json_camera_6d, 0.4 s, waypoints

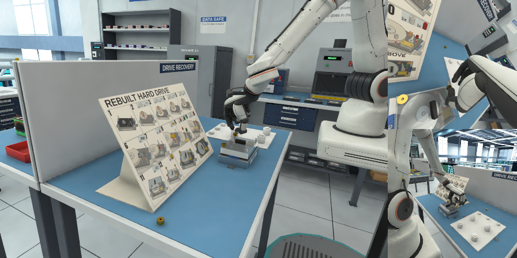R 171 11 949, 8 91 40, -36 -35 86, 8, tips 24 46 154, 25 88 156, 9 62 105, -14 57 94, -30 55 85. Base. Camera 369, 4 -95 -31
{"arm": {"position": [0.171, 0.011, 0.949], "rotation": [-0.928, 0.214, -0.306, -0.365, -0.346, 0.865], "gripper": 0.008, "thumb": [0.024, 0.046, 0.154], "index": [0.025, 0.088, 0.156], "middle": [0.009, 0.062, 0.105], "ring": [-0.014, 0.057, 0.094], "little": [-0.030, 0.055, 0.085]}, "base": [0.000, 0.000, 0.000]}

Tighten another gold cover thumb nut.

{"arm": {"position": [0.173, 0.019, 0.951], "rotation": [-0.777, 0.163, -0.609, -0.627, -0.295, 0.721], "gripper": 0.008, "thumb": [0.024, 0.046, 0.154], "index": [0.025, 0.088, 0.156], "middle": [0.008, 0.061, 0.105], "ring": [-0.014, 0.057, 0.094], "little": [-0.030, 0.055, 0.085]}, "base": [0.000, 0.000, 0.000]}
